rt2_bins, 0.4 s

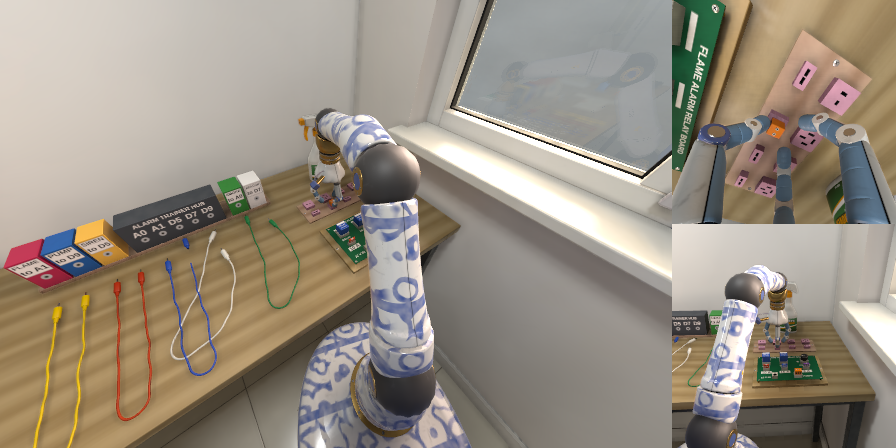R 585 -11 903, 0 1 -100, 96 30 1, 40, tips 0 -27 146, 24 14 147, -26 15 146. Camera 17 129 1398, 66 -19 -73, -27 -96 0

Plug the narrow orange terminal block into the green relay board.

0 128 128 128 128 128 128 199 128 126 128 125 126 128 133 125 129
